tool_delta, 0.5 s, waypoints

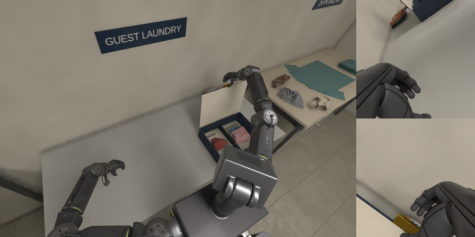R 363 678 882, -14 99 8, -45 -13 88, 37, tips 13 15 104, 18 64 106, 3 64 105, -10 65 102, -23 66 92. L -303 953 369, 0 100 1, -61 1 -79, 34, tips 13 -16 105, 18 -63 105, 3 -62 105, -11 -63 102, -23 -65 92. Base. Camera 1116, 4 77 64, 100 -5 0

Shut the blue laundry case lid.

R501498517500500500499t500500500i500499499r500500500l500500500 L500500500500500500501t500500500m500500500r500501500l500500499 B500500500
